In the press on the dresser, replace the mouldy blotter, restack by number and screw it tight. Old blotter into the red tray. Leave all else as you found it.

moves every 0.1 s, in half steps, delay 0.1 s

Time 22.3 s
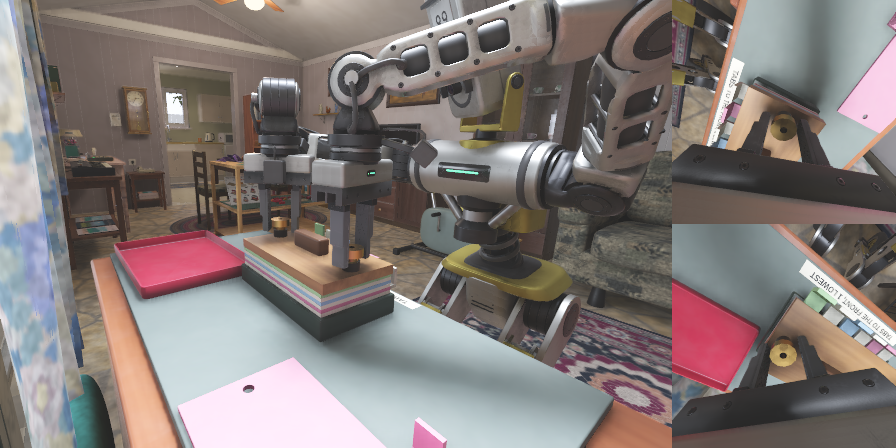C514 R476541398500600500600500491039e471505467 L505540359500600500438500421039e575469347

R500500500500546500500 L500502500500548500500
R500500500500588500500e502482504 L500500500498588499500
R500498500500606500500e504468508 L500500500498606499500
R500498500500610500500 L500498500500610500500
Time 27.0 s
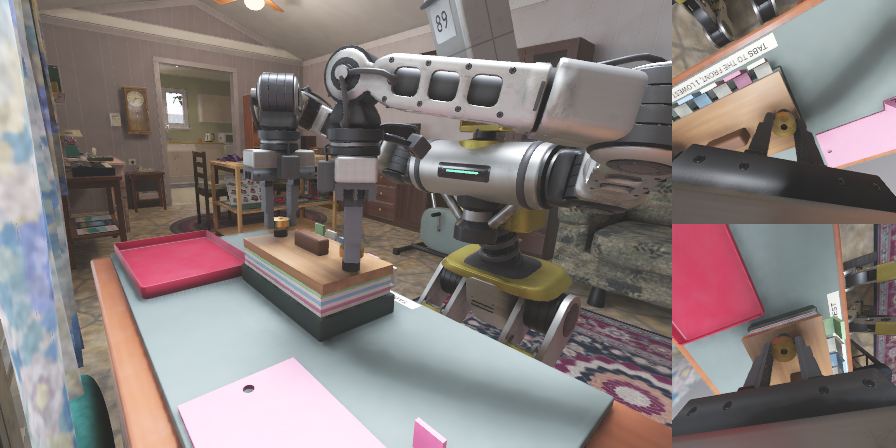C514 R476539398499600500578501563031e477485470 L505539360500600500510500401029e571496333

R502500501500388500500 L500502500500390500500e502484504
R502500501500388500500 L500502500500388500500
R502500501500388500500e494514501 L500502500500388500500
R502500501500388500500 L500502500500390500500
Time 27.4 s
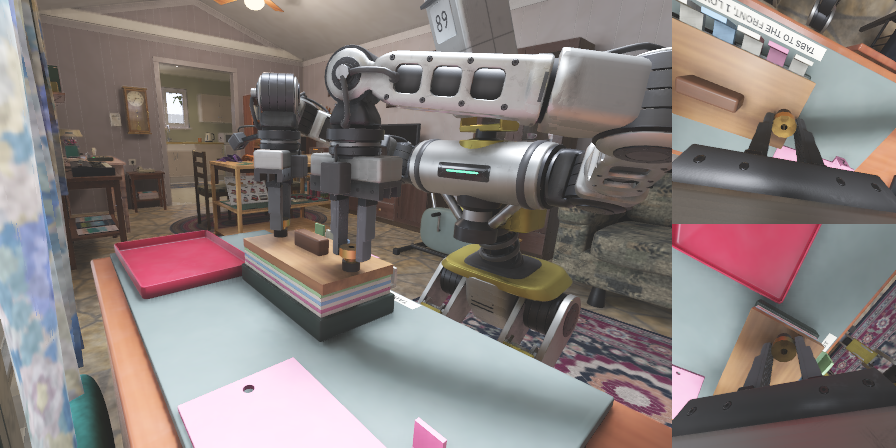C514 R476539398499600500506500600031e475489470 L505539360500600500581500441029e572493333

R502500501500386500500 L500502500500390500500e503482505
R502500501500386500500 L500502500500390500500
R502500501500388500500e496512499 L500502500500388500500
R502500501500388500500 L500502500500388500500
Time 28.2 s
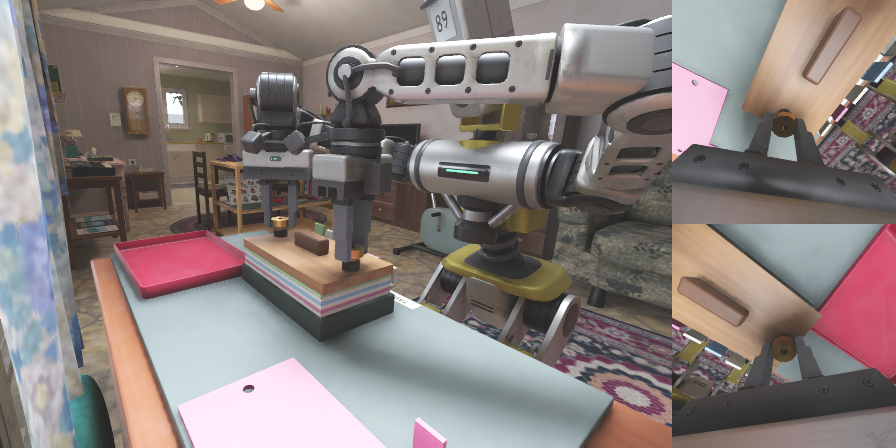C514 R476539398500600500400500496031e473495469 L505539360500600500551500586029e573486335

R502500501500388500500 L500502500500388500500
R502500501500388500500 L500502500500390500500
R502500501500386500500e497508497 L500502500500390500500e501478511
R502500501500386500500 L500502500500388500500
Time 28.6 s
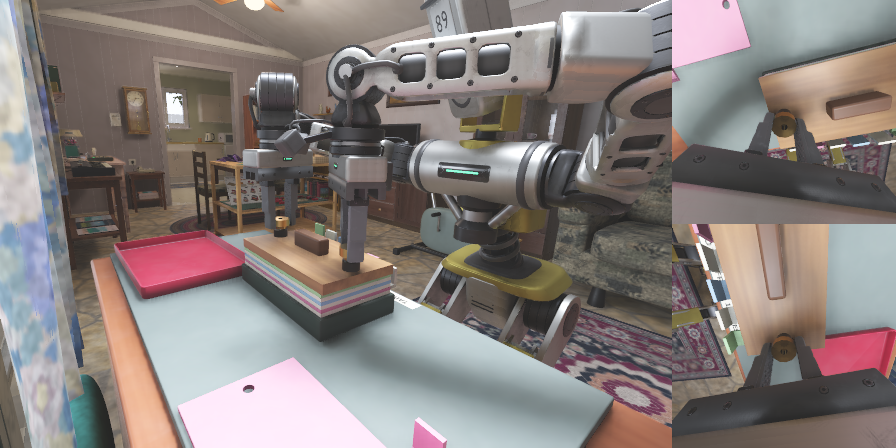C514 R476539398500600500436500423031e472497469 L505539360500600500471500596029e574482337

R502500501500388500500 L500502500500390500500
R502500501500388500500e498508499 L500502500500390500500e503478515
R502500501500388500500 L500502500500388500500
R502500501500388500500 L500502500500388500500e502476517
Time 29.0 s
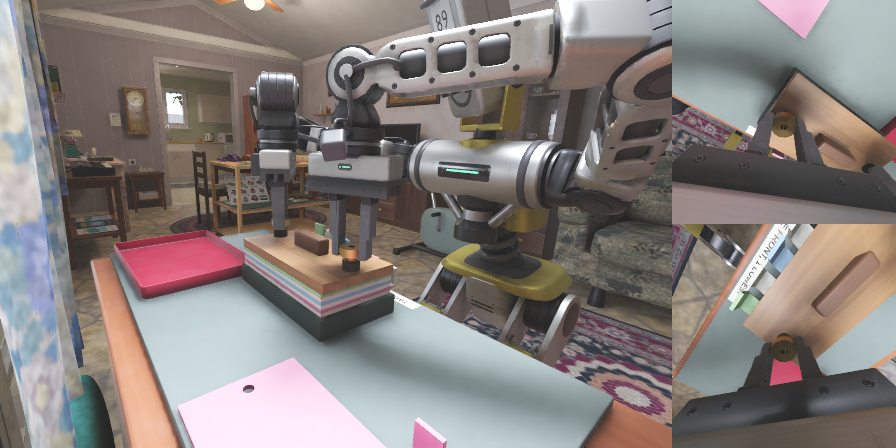C514 R476539398500600500514500401031e472499468 L505539360500600500409500542029e574477340

R502500501500388500500 L500502500500390500500
R502500501500388500500 L500502500500390500500e502476520
R502500501500388500500 L500502500500390500500
R502500501500394500500e499506502 L500502500500398500500
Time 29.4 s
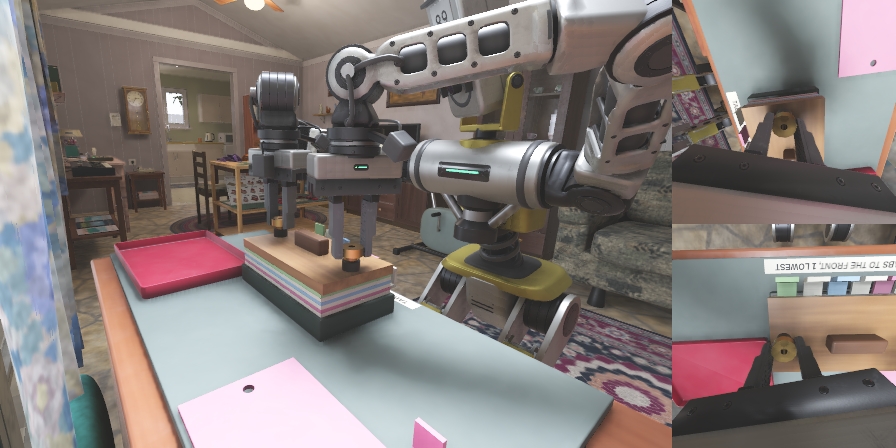C514 R476539398500600500583500444031e471501468 L505539360500600500408500461029e575472344

R502500501500432500500 L500502500500436500500
R502500501500476500510 L500502500500476500510
R502500501500496500508
R500500500
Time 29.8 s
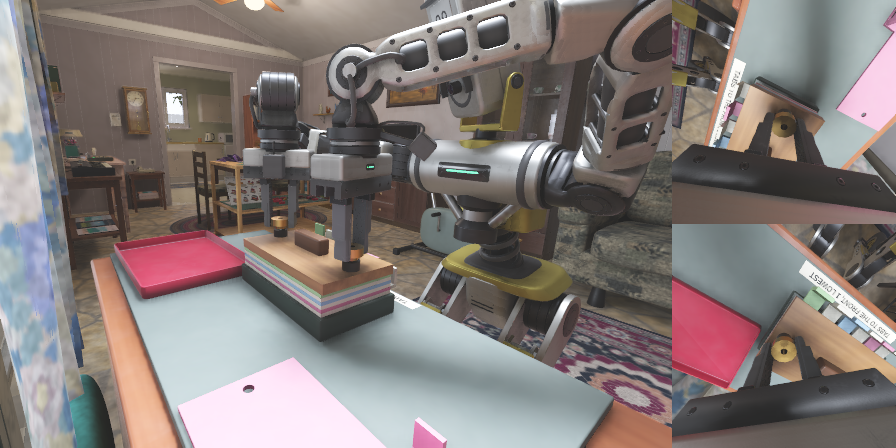C514 R476539398500600500600500490040e471502468 L505539360500600500438500422032e575469346

hold
R500500500500508500500 L502498501500508500500
R500500500500546500500 L500498500500548500500
R500502500500586500500e502492501 L500500500500588500500e500518484
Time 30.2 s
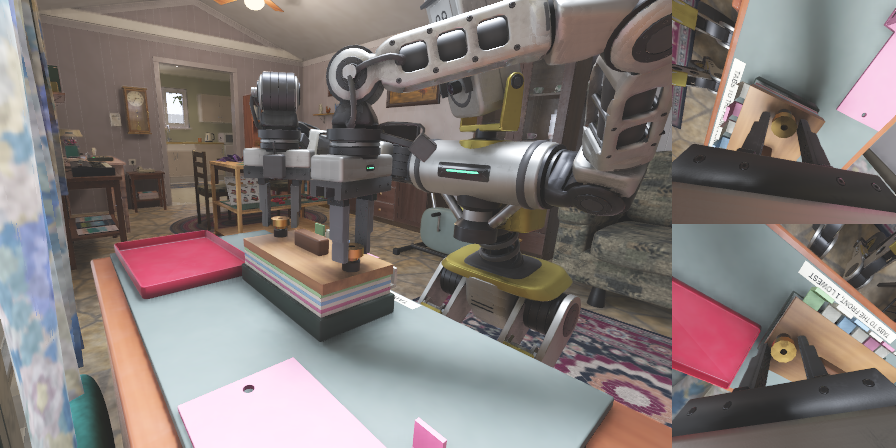C514 R476539398500600500599500488039e471502468 L505539360500600500436500423039e575470346

R498502499500606500500 L500500500500606500500
R500498500500610500500 L500500500500610500500e499522482
R500500500500612500500 L500500500500612500500
R500500500500612500500e502488504 L500500500500612500500e498522483
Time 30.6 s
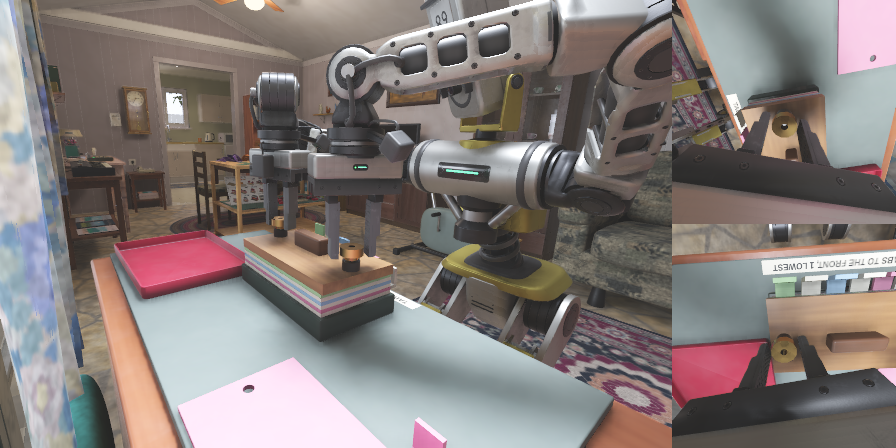C514 R476539398500600500567500425039e472501468 L505539360500600500401500486039e575474342

R500500500500610500500 L500502500500610500500
R500500500500610500500 L500500500500610500500e497520488
R500502500500612500500 L500500500500610500500
R500500500500612500500e503486503 L500500500500610500500
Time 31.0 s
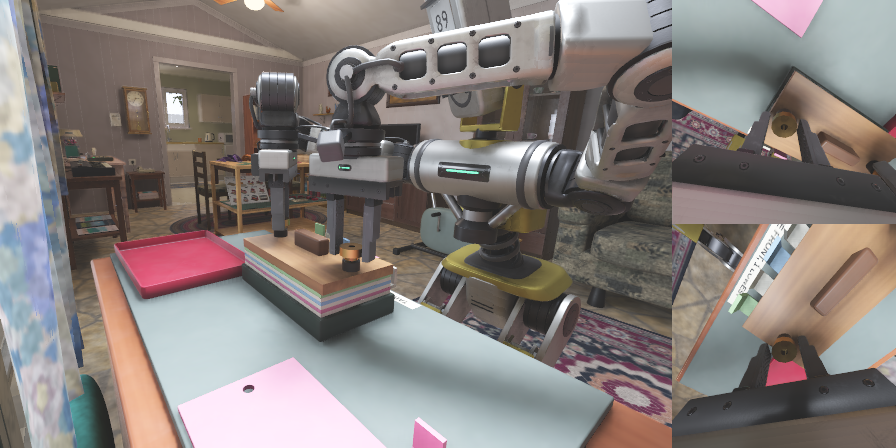C514 R476539398500600500489500401039e472499468 L505539360500600500423500564039e574479339

R500500500500610500500 L500502500500610500500
R500500500500610500500 L500500500500612500500e496516492
R500500500501610498500 L500500500500612500500
R500500500501610498500e503488503 L500500500500610500500
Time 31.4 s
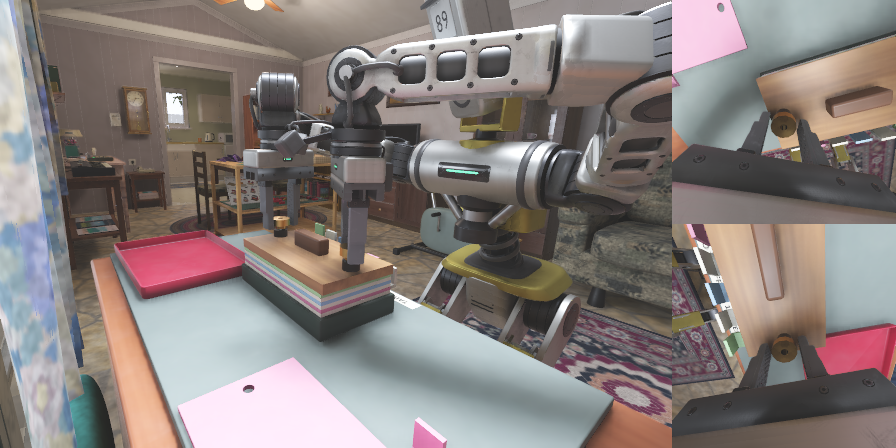C514 R476539398500600500419500442039e472496469 L506539360500600500496500600039e574484336

R500500500500612500500 L500502500500610500500
R500500500500612500500 L498500499500610500500e495514496
R500500500500610500500 L500500500498610499500
R500500500500610500500e506482502 L499500502498610499500
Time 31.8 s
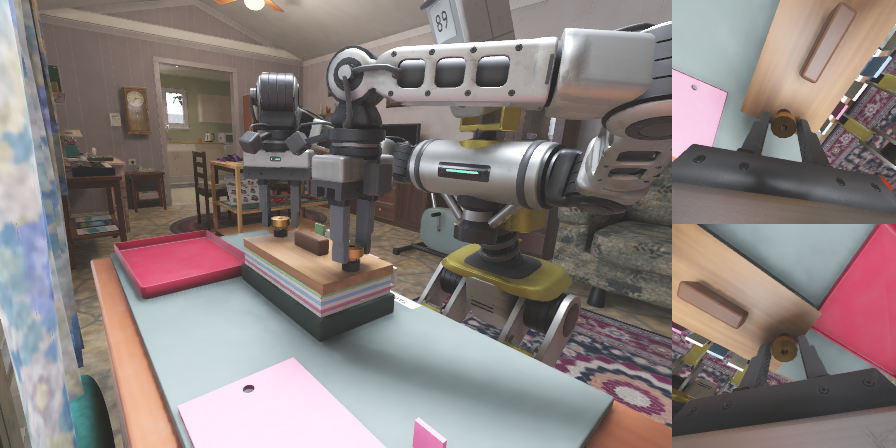C514 R476539398501600500402501521039e473494470 L505539360500600500571500570039e573488334

R500500500500610500500 L500502500500612500500e497516495
R500500500500610500500 L500500500500612500500
R500500500500610500500 L502500501500610500500e498512496
R500500500500612500500 L500500500500610500500
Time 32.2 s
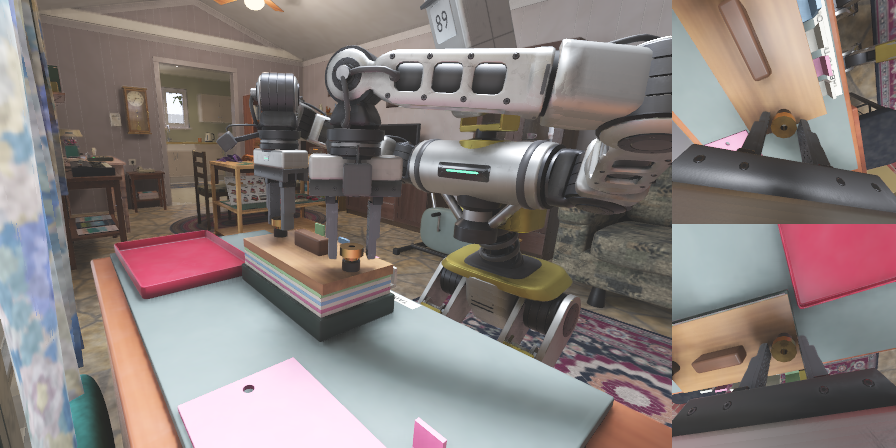C514 R476539398500600499450500586039e474490470 L505539360500600500600500494039e572491333

R500500500500612500500 L500500500500610500500e501512496
R500502500500610500500e507482501 L500502500500610500500
R500500500500610500500 L500500500500612500500
R500500500500610500500 L500500500500612500500
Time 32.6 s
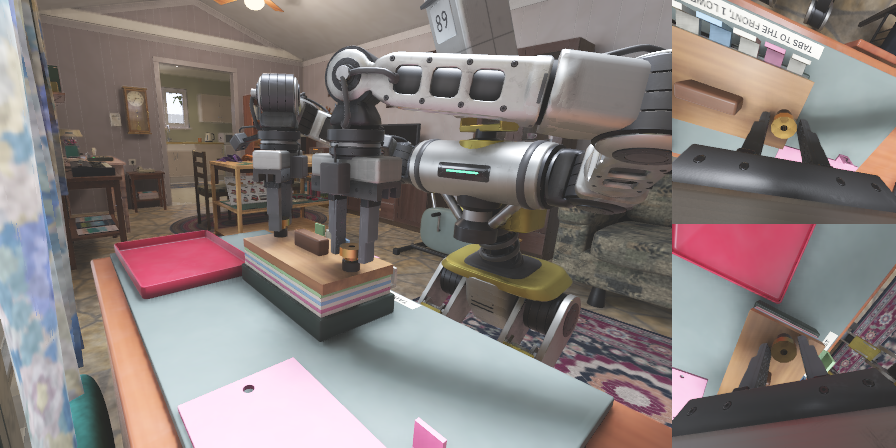C514 R476539398499600500531501595039e475487470 L505539360500600500563500422039e572494333

R500500500500610500500e508480499 L498500499500610500500e498510499
R500500500500604500500 L500502500500602500500
R500498500500566500500 L500500500500564500500
L500500500500524500500
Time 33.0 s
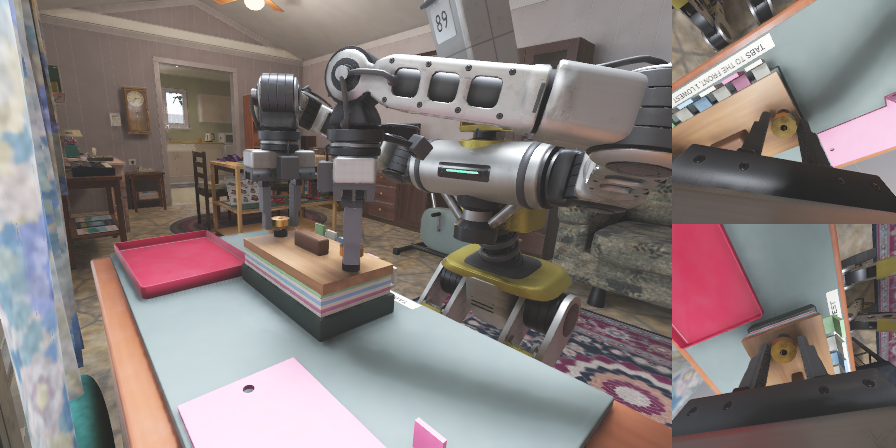C514 R476539398499600500590501543039e477483470 L505539360500600500487500401039e571497332

hold
hold
R500500500500500500461 L500500500500498500461
hold
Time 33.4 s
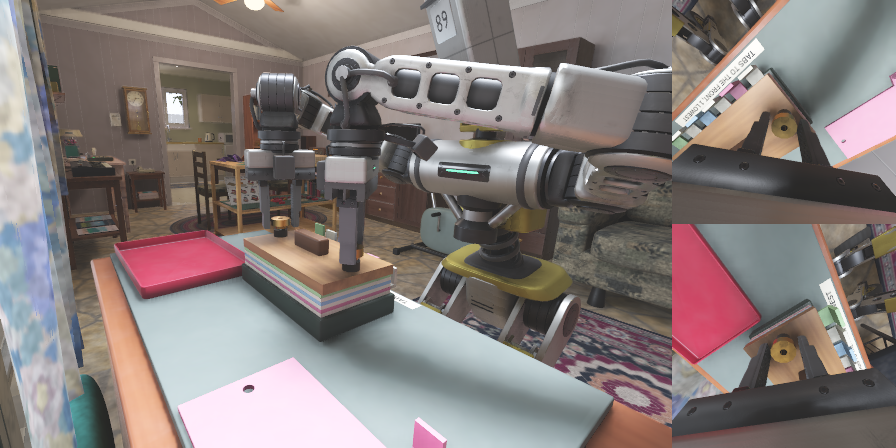C514 R476539398500600500594500534039e477483470 L505539360500600500476500403039e571497332

hold
hold
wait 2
R500500500500454500500 L500500500500454500500e502492501
R500500500500408500500 L500500500500408500500
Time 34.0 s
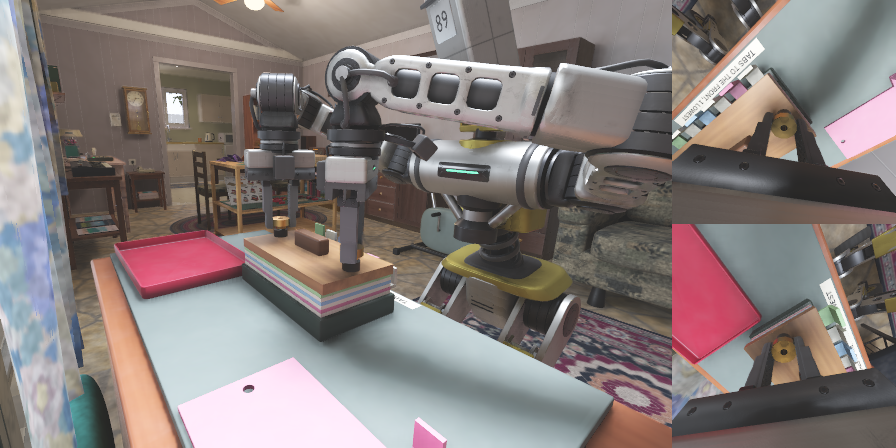C514 R476539398500600500594500534029e477483470 L505539360500600500477500403031e571497332

R500500500500390500500e493516502 L500500500500392500500e503486503
R500500500500390500500 L500500500500390500500
R500500500500390500500 L500500500500388500500
R500500500500388500500e494514501 L500500500500388500500e505486504
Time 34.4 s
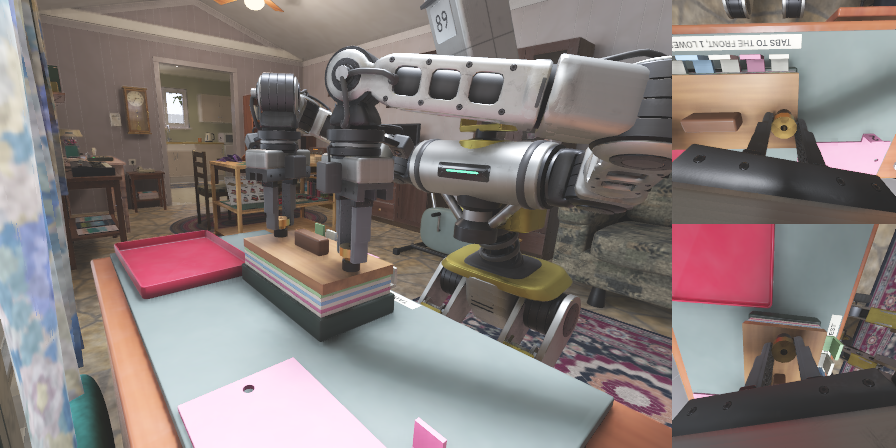C514 R476539398499600500545500589029e476487470 L505539360500600500549500413031e571495333

R500500500500388500500 L500500500500390500500
R500500500500390500500 L500500500500390500500e505484504
R500500500500390500500 L500500500500390500500
R502500501500388500500e496512499 L500500500500388500500
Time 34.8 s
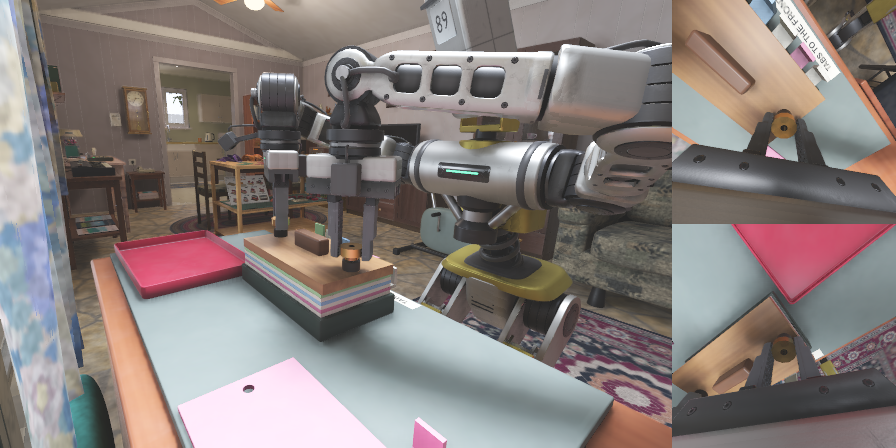C514 R476539398499600500464500593029e474490470 L505539360500600500598500478031e572492333

R502500501501388498500 L500500500500388500500
R502500501501390498500 L500500500500390500500e503482505
R502500501500390500500 L500500500500390500500
R502500501500390500500e497510497 L500500500500390500500e505480507
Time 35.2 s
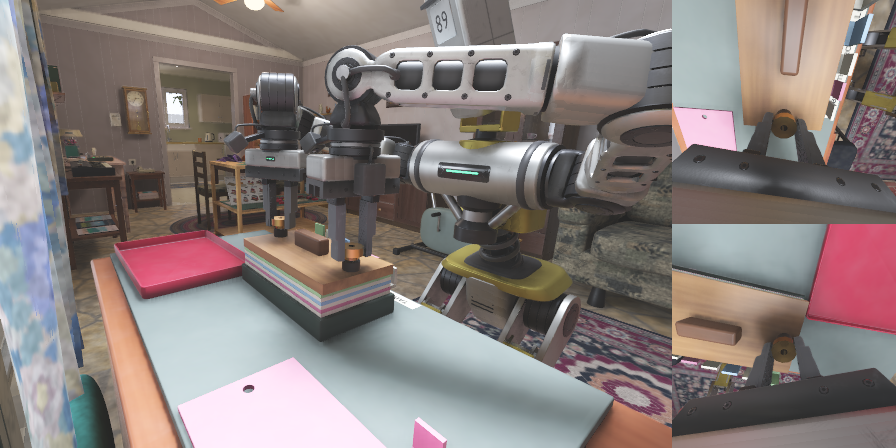C514 R476539398500600500407500536029e473493470 L505539360500600500582500558031e573489334

R502500501501388498500 L500500500500388500500
R502500501501388498500 L500500500500388500500
R502500501500390500500e497508497 L500500500500390500500e502480510
R502500501500390500500 L500500500500390500500
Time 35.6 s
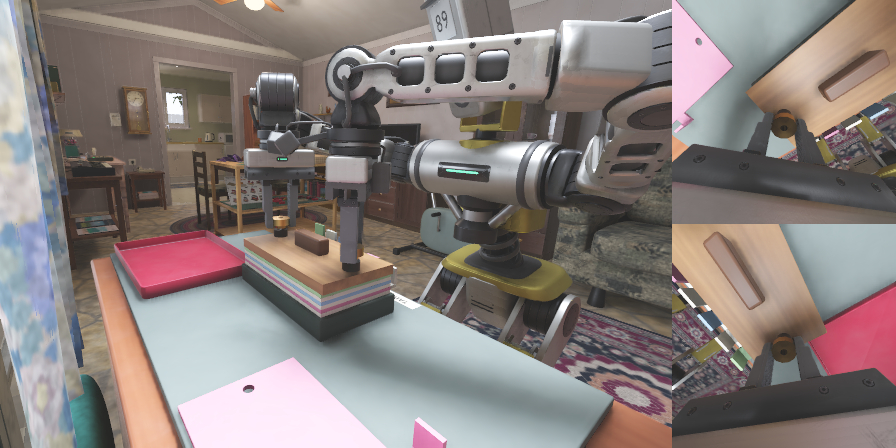C514 R476539398500600500411500455029e472496469 L505539360500600500511500599031e573485336

R502500501501388498500 L500500500500390500500
R502500501501388498500e498508496 L500500500500388500500e503478512
R502500501500390500500 L500500500498388499500
R502500501500390500500 L500500500500390500500
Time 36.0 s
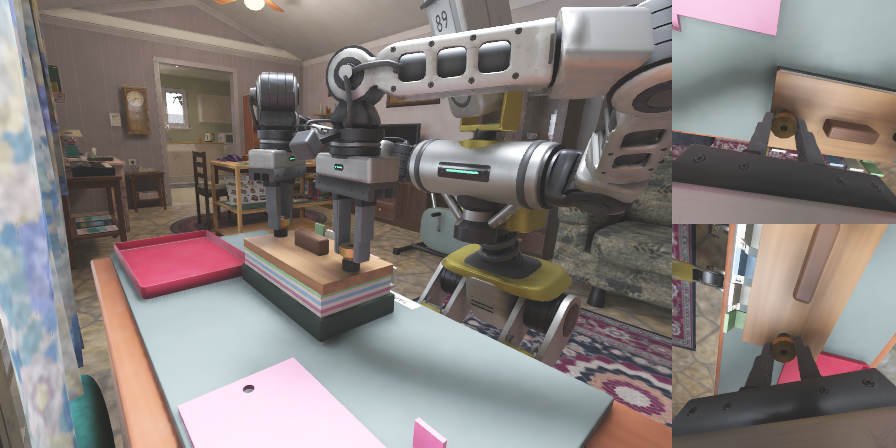C514 R476539398500600500473500404029e472498469 L505539360500600500434500575031e574480338

R502500501501388498500e500506497 L500500500500390500500e502476517
R502500501500388500500 L500500500500390500500
R502498501500390500500 L500498500500390500500
R502498501501390498500 L500498500500388500500e499474520
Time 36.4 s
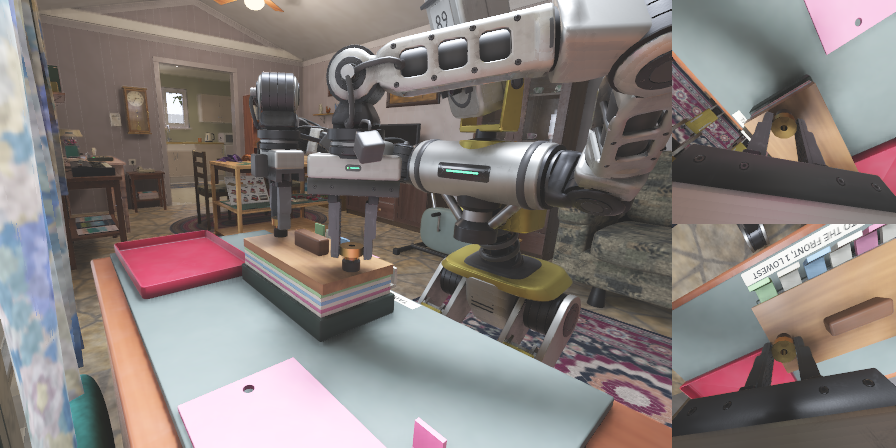C514 R476539398500600500554500416029e472500468 L505539360500600500400500502031e575475341

R500496500500388500500 L500496500500388500500
R500496500500396500500e500500500 L500496500500398500500
R500496500500436500500 L500494500500436500500
R502496501500478500500 L500496500500476500500
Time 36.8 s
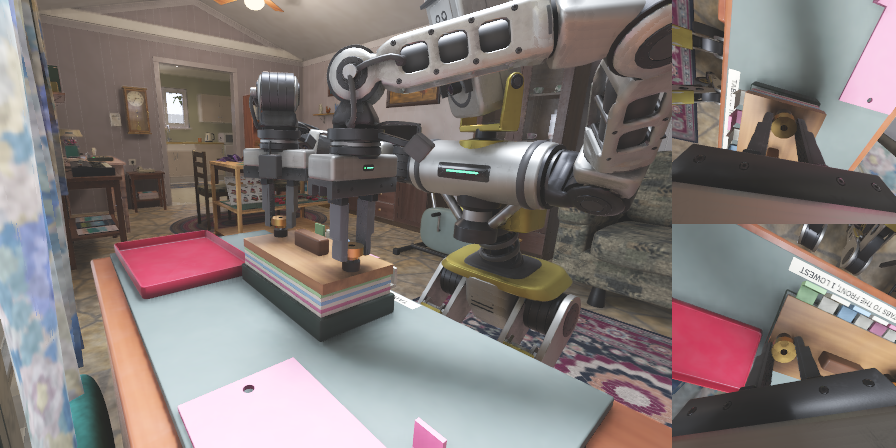C514 R476539398500600500598500481029e471502468 L505539360500600500430500429031e575470345

hold
hold
hold
R500496500500500500510 L500496500500500500510
L500496500500500500508
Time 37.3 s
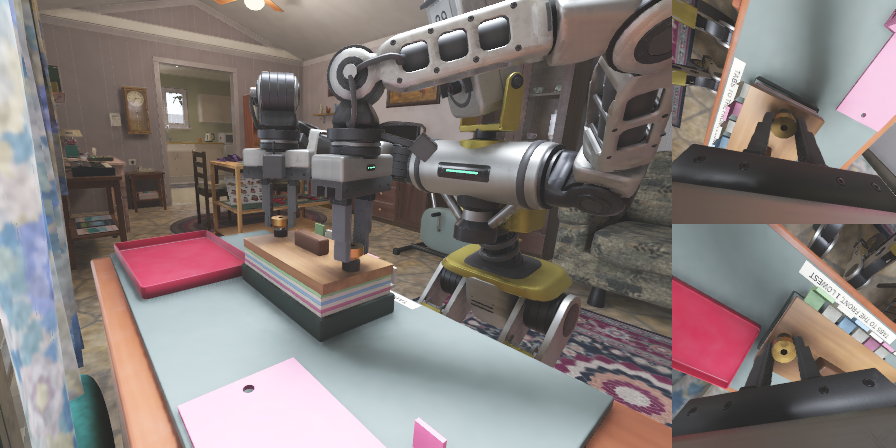C514 R476539398500600500600500491029e471502468 L505539360500600500438500422031e575470346

L502496501
hold
R500502500500508500500 L500502500501508498500
R502500501500546500500 L500502500500548500500e498508493
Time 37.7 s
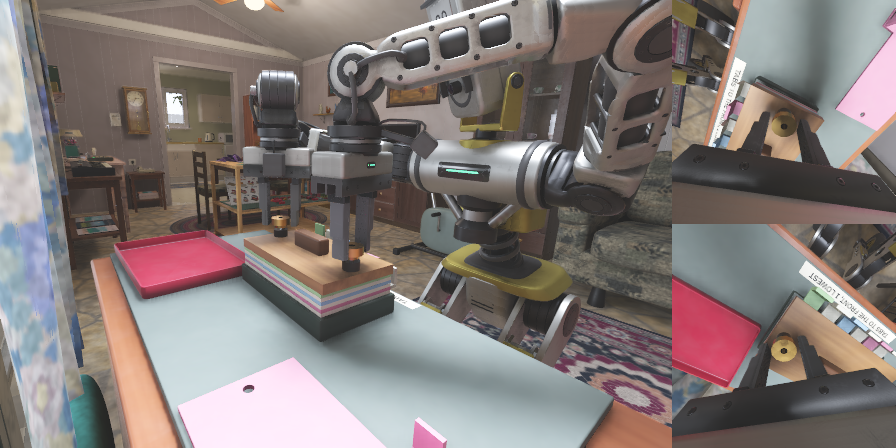C514 R476538398500600500600500491039e471502468 L505538360500600500438500422039e575470346

R500500500500588500500 L500502500500588500500
R500500500500606500500 L502500501500606500500
R500502500500610500500e502490501 L500500500500610500500e499524482
R500500500500612500500 L500500500500612500500
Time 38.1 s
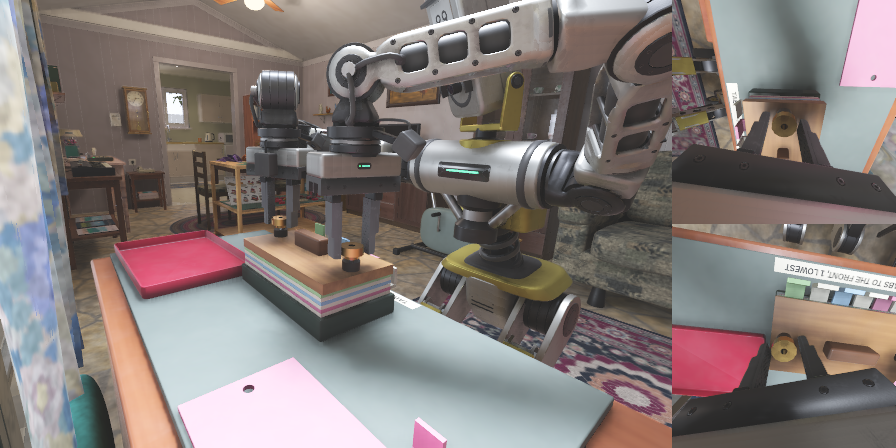C514 R476538398500600500580500441039e471501468 L505538360500600500406500465039e575473343

R500500500501612498500 L500500500500610500500e498520486
R500500500501610498500 L501502498500610500500
R500500500500610500500e502488504 L500502500500612500500
R500500500500610500500 L500500500500610500500
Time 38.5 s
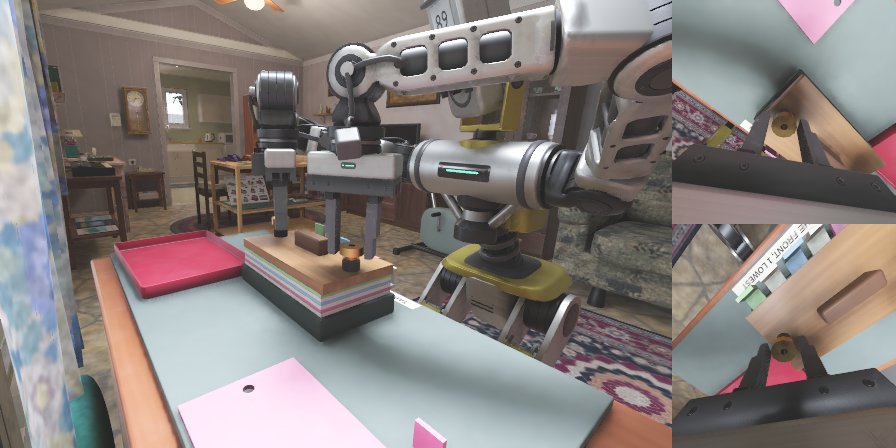C514 R476538398501600500510500400039e472499468 L505538360500600500412500547039e575478339

R500500500500610500500 L500500500500610500500e496518492
R500502500502612501500 L500502500498610499500
R500500500500612500500e503486503 L500500500500610500500
R500500500500610500500 L500500500500612500500
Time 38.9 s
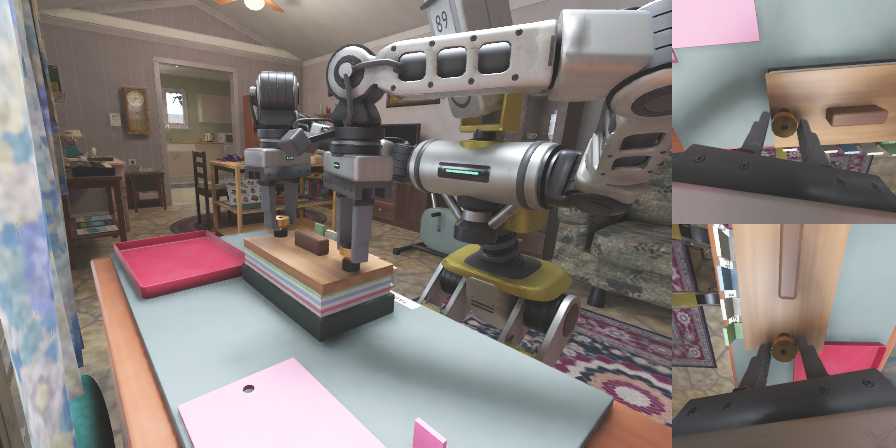C514 R476539398500600500433500426039e472497469 L505538360500600500475500597039e574483337

R500500500500610500500 L500500500500612500500e498516493
R500500500500610500500 L500502500500610500500
R500500500500610500500e503484503 L500500500500610500500e497514495
R500502500501612498500 L500500500500610500500
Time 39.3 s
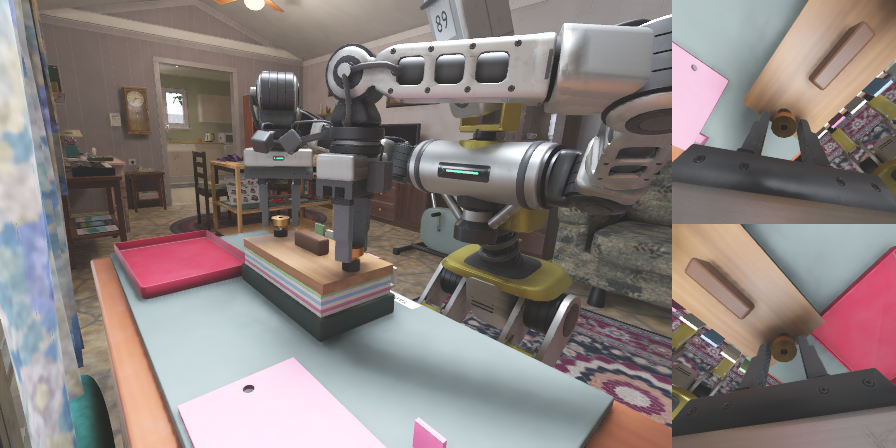C514 R476539398500600500400500500039e473495469 L505538360500600500555500583039e573487335

R500500500500612500500 L499500502500610500500
R500500500500610500500e505486504 L500502500500610500500e498514496
R500500500500610500500 L500502500500612500500
R500500500500610500500 L500500500499612502500
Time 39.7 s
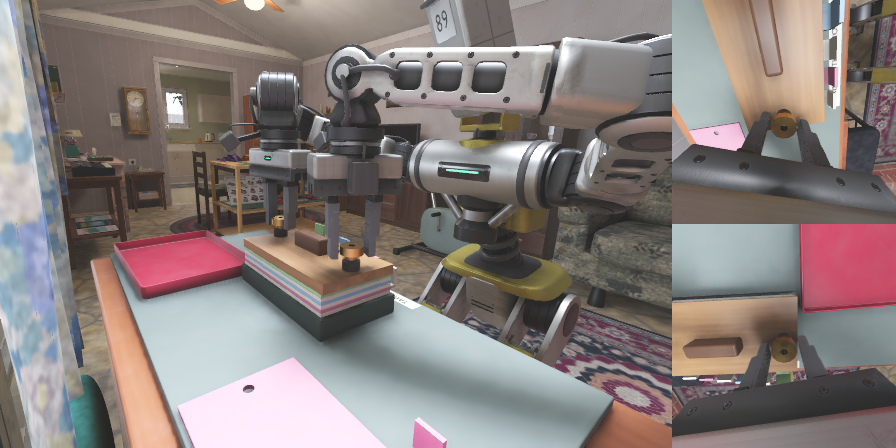C514 R476539398500600500433500574039e474491470 L505539360500600500599500515039e572491334

R500502500500610500500e506482502 L500500500500610500500e500512497
R500500500500612500500 L500500500500610500500
R500498500500612500500 L500500500500610500500
R500500500500610500500e507482501 L500502500500610500500e497510497
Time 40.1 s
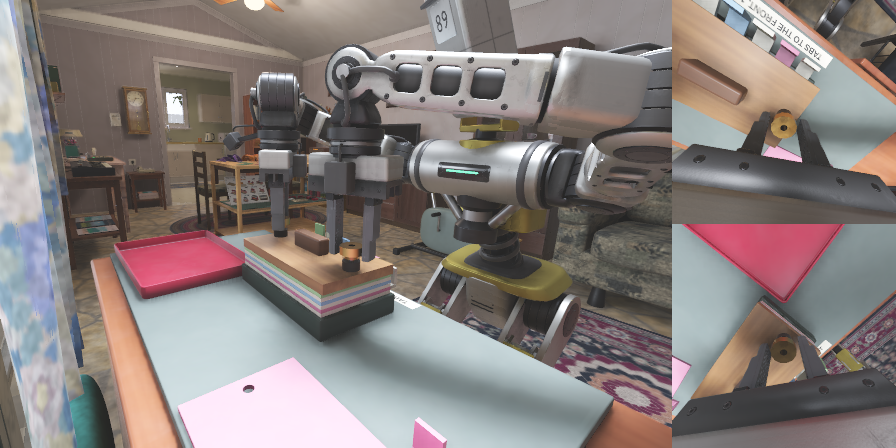C514 R476539398500600500510500599039e475488470 L505539360500600500578500437039e572494333

R500502500500610500500 L500500500500612500500
R500500500500610500500 L500500500500612500500
R500500500500604500500 L500502500500604500500e498510499
R500500500500564500500 L500500500500564500500
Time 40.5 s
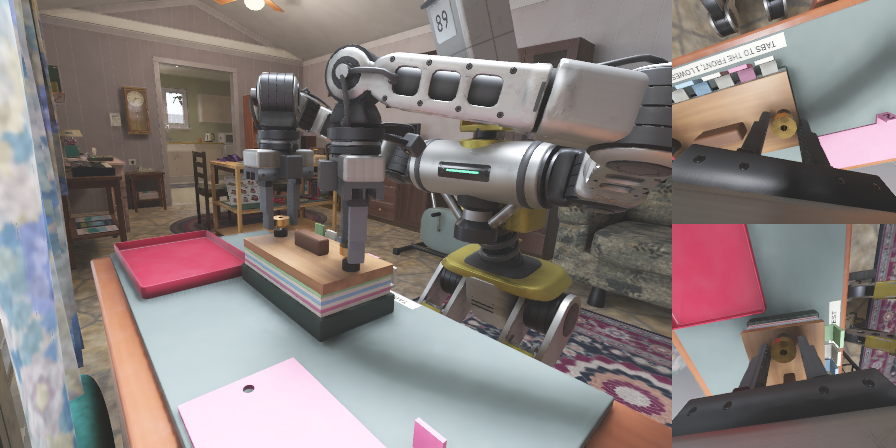C514 R476539398500600500580500559039e476485470 L505539360500600500505500400039e571497332

R502500501500522500500 L500498500500522500500
hold
hold
R500500500500500500461 L500500500500500500461
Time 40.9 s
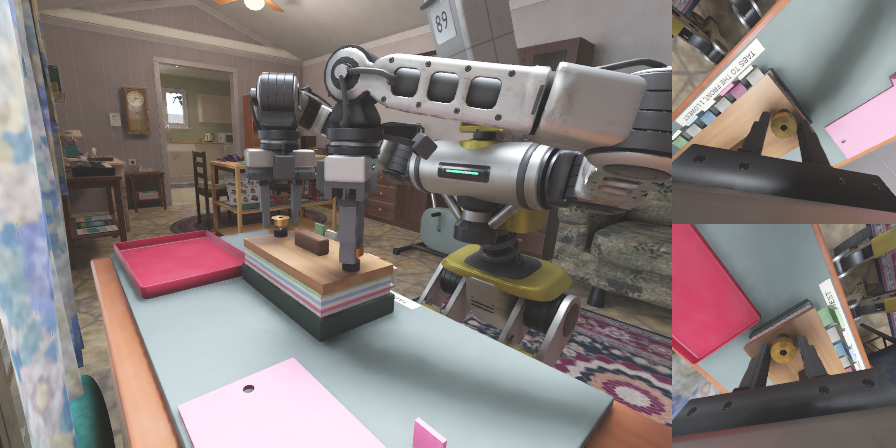C514 R476539398500600500594500534039e477484470 L505539360500600500476500403039e571497332

hold
hold
hold
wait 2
R500500500500454500500e500500500 L500500500500454500500
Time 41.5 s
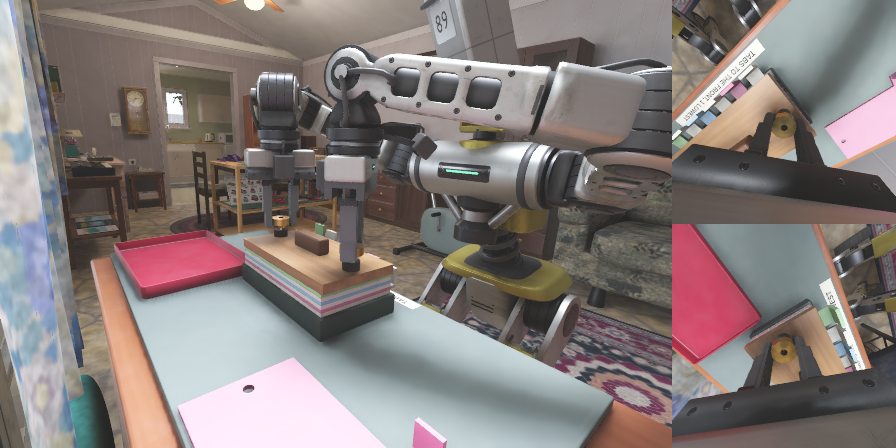C514 R476539398500600500594500534031e477484470 L505539360500600500476500403029e571497332

R500500500500406500500 L500500500500406500500
R500500500500390500500 L500500500500390500500e504488501
R500500500500390500500 L500500500500390500500
R500500500500390500500 L500500500500390500500
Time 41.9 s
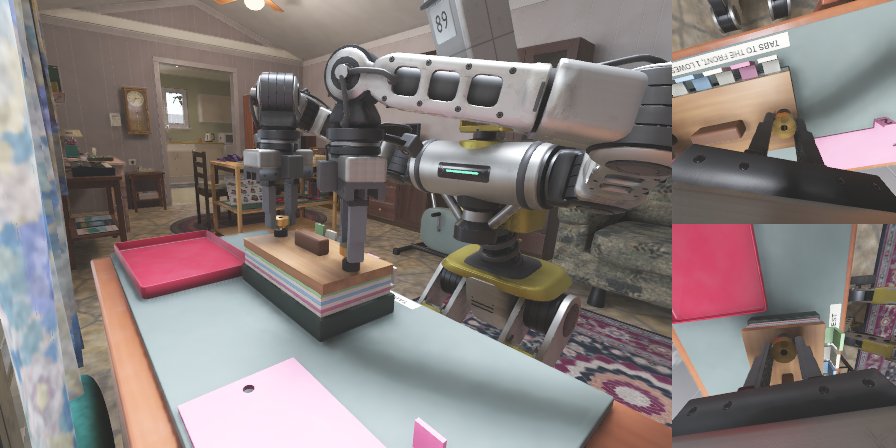C514 R476539398500600500563500578031e476486470 L505539360500600500531500405029e571496333

R500500500500390500500e494514501 L500500500500390500500e505484504
R500500500500390500500 L500500500500388500500
R500500500500388500500 L500500500500388500500
R500500500500388500500e496512499 L500500500500390500500e502484504
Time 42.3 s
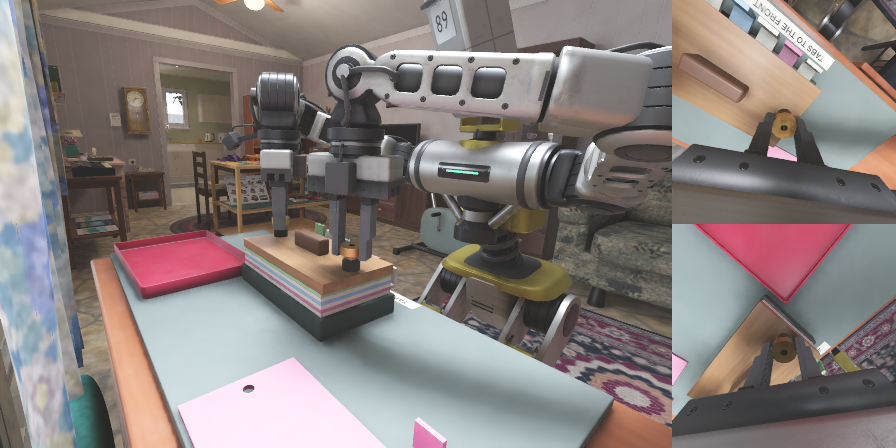C514 R476539398500600500485500599031e475489470 L505539360500600500591500459029e572493333

R500500500500390500500 L500500500500390500500
R500500500500390500500 L500500500500388500500
R500500500500390500500e496512499 L500500500500388500500e502482507
R500500500500388500500 L500500500500390500500
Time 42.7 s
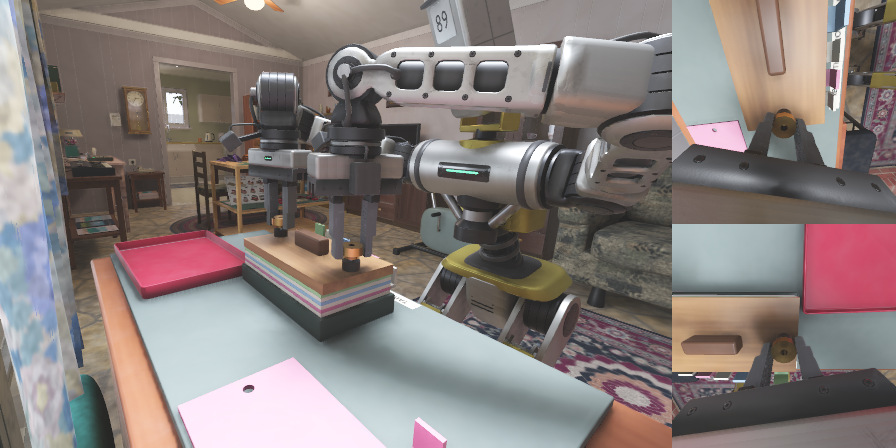C514 R476539398500600500416500555031e473493470 L505539360500600500592500540029e573490334

R502500501500388500500 L500500500500390500500
R500500500501390498500e497510497 L500500500500390500500e501480508
R500500500501390498500 L500500500500390500500
R500500500500390500500 L500500500500388500500e502480510
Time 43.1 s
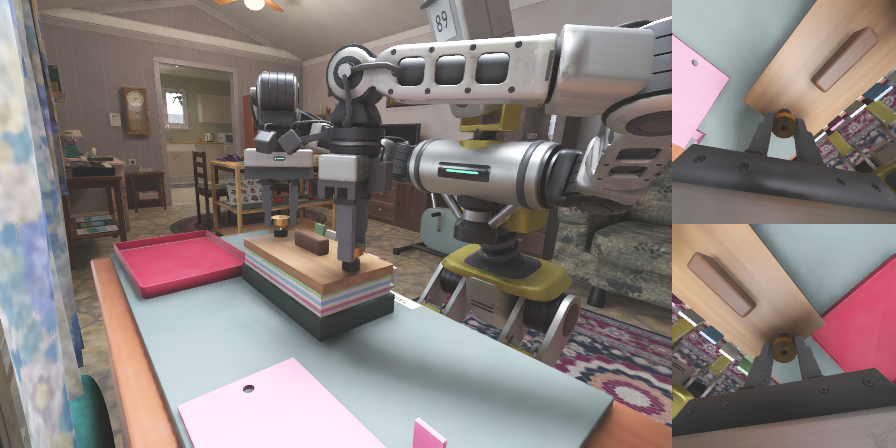C514 R476539398500600500403500475031e473495469 L505539360500600500532500595029e573486335

R500500500500388500500 L500500500500388500500
R500500500498388499500e498506499 L500500500500390500500e501480511
R500500500500390500500 L500500500500390500500
R500500500500390500500 L500500500500388500500e503478512
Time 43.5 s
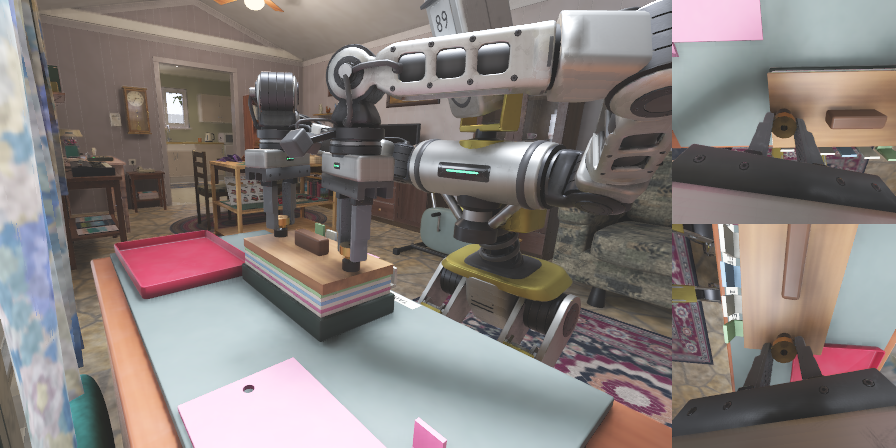C514 R476539398501600500454501411031e472498469 L505539360500600500451500587029e574482337

R500500500500390500500 L500500500500390500500
R500500500498390499500 L500500500500390500500e502478514
R500498500500388500500 L500500500500390500500
R500498500500388500500e498504499 L500498500500390500500e502476517
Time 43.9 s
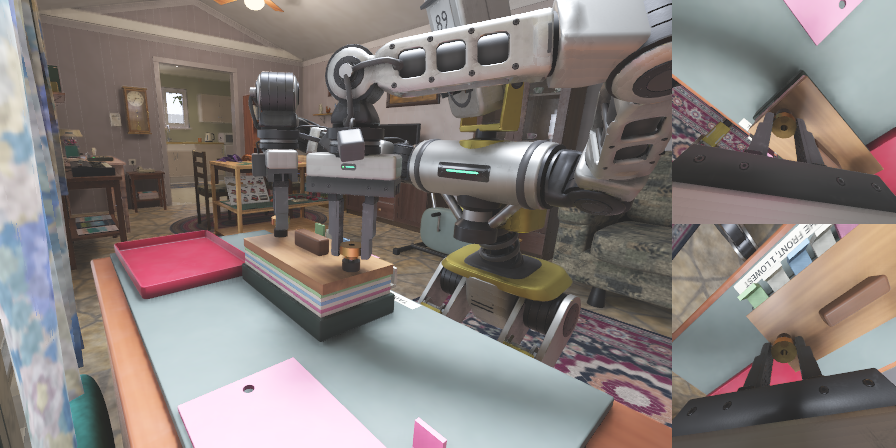C514 R476539398500600500535500406031e472500468 L505539360500600500403500522029e574477340

R500498500500390500500 L500498500500388500500
R500496500500390500500 L500496500499388502500e504474521
R500496500500396500500 L500496500500398500500
R500498500498436499500 L500496500500436500500
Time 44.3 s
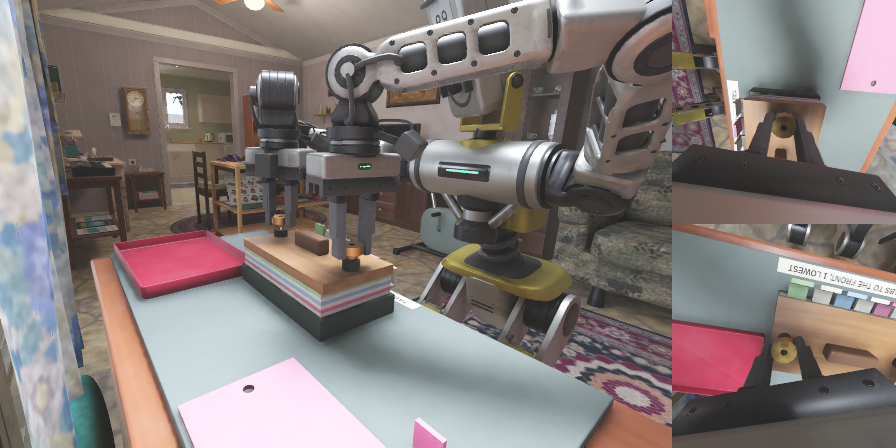C514 R476538398500600501593501463031e471502467 L505538360500600500418500442029e575472344

R500500500498478499500
R500500500500496500500
hold
hold
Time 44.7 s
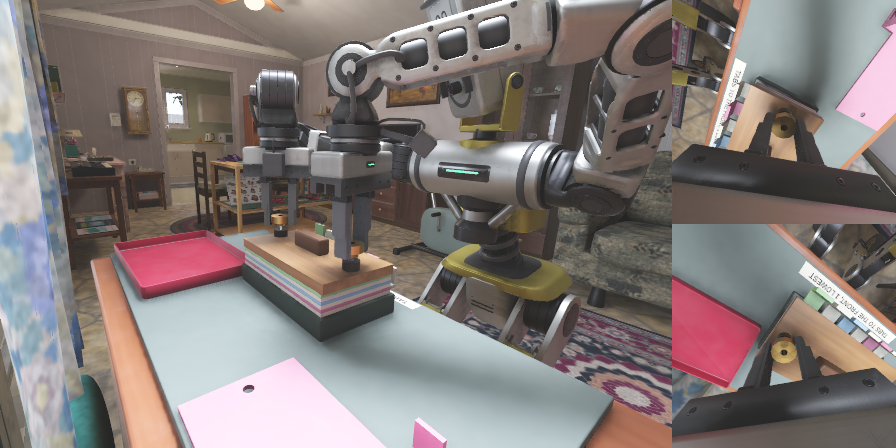C514 R476538398500600500600500491031e471503467 L505538360500600500438500422029e575470345

R500496500 L500496500
R500492500 L500494500
R500490500 L500492500
R500492500 L500492500
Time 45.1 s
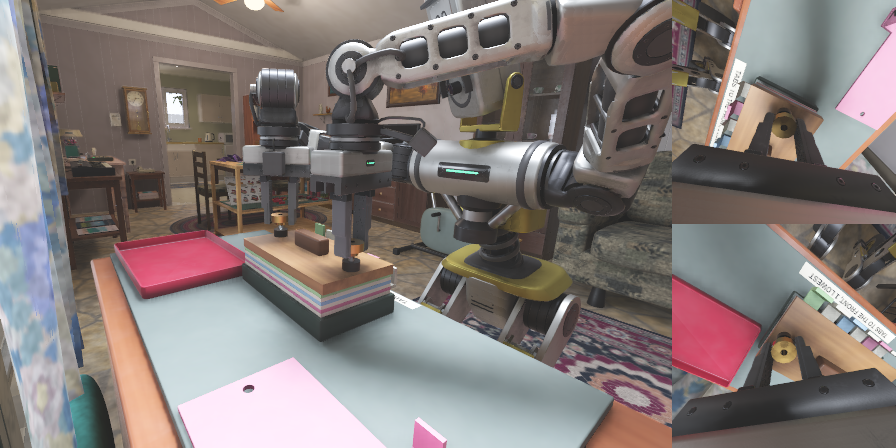C514 R476537398500600500600500491031e471502467 L505537360500600500437500422029e575470346

L500494500
hold
hold
R498484499500504500500e504484495 L498486499500504500500
